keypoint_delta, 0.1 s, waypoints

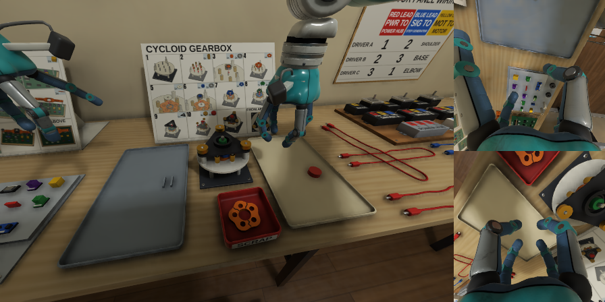R 111 166 267, -1 100 1, -19 -1 98, 38, tips 0 -25 123, 25 0 123, 0 26 123, -26 0 123. L -297 120 210, 0 100 0, 91 0 -42, 62, tips 0 37 123, 96 0 108, 0 -38 123, -95 0 110. Base. Head -10 38. Camera 291, 0 62 79, 100 0 0

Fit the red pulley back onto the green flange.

R541522501513500499489501501t500500500i500500500m500501500r499500500 L500500501495501501504500498t500500500i500500500m500500500r498500498 B500500500
